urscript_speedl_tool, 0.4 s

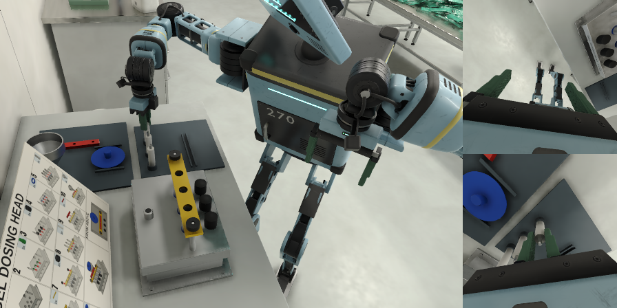R -233 721 957, 0 100 -1, 23 1 97, 20. L 267 490 542, 1 100 1, -86 0 52, 110. Base. Camera 1612, 6 65 75, 100 -8 0

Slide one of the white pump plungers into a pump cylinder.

speedl(in_tool([-0.019, -0.025, -0.181, 0.00, 0.00, 0.00]), a=5) # right
rq_move(229) # right
speedl(in_tool([0.000, 0.000, 0.000, 0.00, 0.00, 0.00]), a=5) # left
rq_move(0) # left
set_base([0.000, 0.000, 0.000])
